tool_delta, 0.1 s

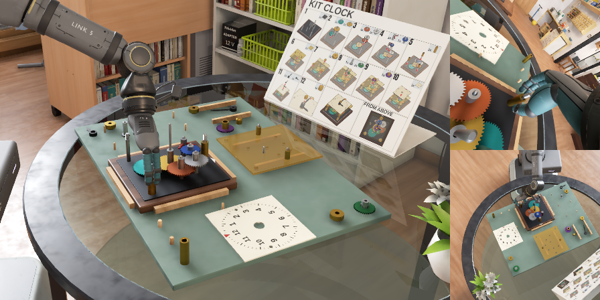R -125 575 922, 0 100 -1, 20 -1 -98, 28, tips 13 19 105, 21 60 106, 5 59 105. Base. Camera 649, 1 49 87, 100 -3 0

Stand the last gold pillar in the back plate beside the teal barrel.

R500501489500500500501t500500500i500500500m501500500
